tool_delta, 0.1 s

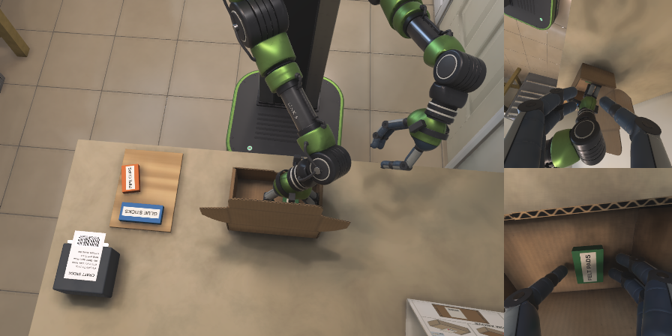R 75 1168 359, -1 99 -15, 100 0 -10, 64, tips 0 -39 145, 12 48 147, -12 37 147. L 278 989 430, -60 79 -14, 22 0 -98, 32, tips 0 25 145, 12 -24 147, -12 -23 146. Base. Camera 1193, -2 93 37, 100 2 0

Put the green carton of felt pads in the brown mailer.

R494500458500487500498t500500500i500494500m500500500 L500500500500500500500t500501500i500500500m500500500 B500500500
